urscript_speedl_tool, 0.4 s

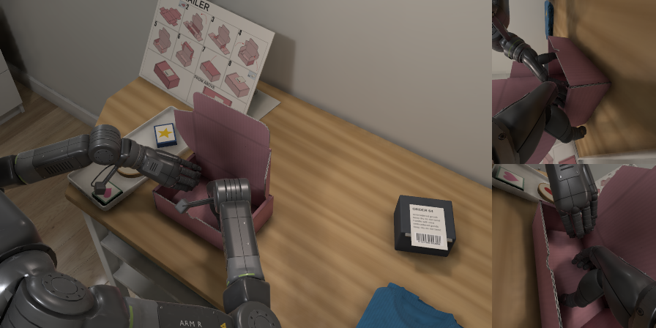R -77 1030 778, 0 100 1, -24 -1 97, 68, tips 15 4 124, 21 87 126, 4 87 125, -13 89 122, -27 89 109. L -173 1003 876, 38 73 57, -80 -4 59, 56, tips 15 -11 124, 21 -83 125, 4 -82 125, -12 -82 122, -28 -87 110. Base. Camera 1047, -1 74 68, 100 1 0

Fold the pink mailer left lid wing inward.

speedl(in_tool([0.000, 0.000, 0.008, 0.00, 0.00, 0.00]), a=5) # right
rq_move(74) # right
set_thumb([0.000, 0.000, 0.000]) # right
set_index([0.001, 0.000, -0.003]) # right
set_middle([0.002, 0.003, -0.001]) # right
set_ring([0.000, 0.000, 0.000]) # right
set_little([0.000, 0.000, 0.000]) # right
speedl(in_tool([-0.077, 0.022, -0.089, 0.05, 0.66, 0.00]), a=5) # left
rq_move(75) # left
set_thumb([0.000, 0.000, 0.000]) # left
set_index([-0.001, -0.003, 0.000]) # left
set_middle([0.000, -0.003, 0.001]) # left
set_ring([0.000, -0.003, 0.000]) # left
set_little([0.000, -0.002, -0.001]) # left
set_base([0.000, 0.000, 0.000])
